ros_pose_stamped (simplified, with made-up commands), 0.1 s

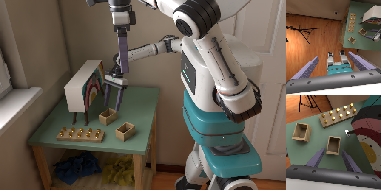R 449 -407 835, 25 24 -94, 70 -71 1, 74. L 372 28 1275, 0 0 -100, 0 -100 0, 128. Base. Camera 386 891 1630, -7 -87 -49, -99 10 -4
right_pose: {position: {x: 0.4487, y: -0.4066, z: 0.8349}, orientation: {x: -0.910, y: -0.376, z: -0.165, w: 0.064}}
right_gripper: {position: 0.0737}
left_pose: {position: {x: 0.3719, y: 0.0279, z: 1.2751}, orientation: {x: 1.000, y: 0.001, z: 0.000, w: 0.001}}
left_gripper: {position: 0.1280}
base: {forward: 0.0000, left: 0.0000, turn_left: 0.000}

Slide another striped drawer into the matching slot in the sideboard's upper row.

right_pose: {position: {x: 0.4488, y: -0.4066, z: 0.8240}, orientation: {x: -0.910, y: -0.375, z: -0.161, w: 0.066}}
